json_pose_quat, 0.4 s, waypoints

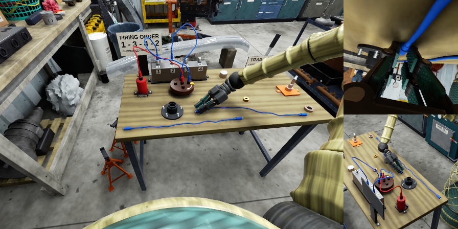R 673 -348 31, -5 83 -56, -100 -6 0, 15. Base. Camera 127 -25 619, 66 -20 -72, -29 -96 0
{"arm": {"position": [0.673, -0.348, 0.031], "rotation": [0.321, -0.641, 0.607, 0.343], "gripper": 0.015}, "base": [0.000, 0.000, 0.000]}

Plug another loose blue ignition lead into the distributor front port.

{"arm": {"position": [0.671, -0.343, 0.044], "rotation": [0.319, -0.641, 0.607, 0.344], "gripper": 0.000}, "base": [0.000, 0.000, 0.001]}
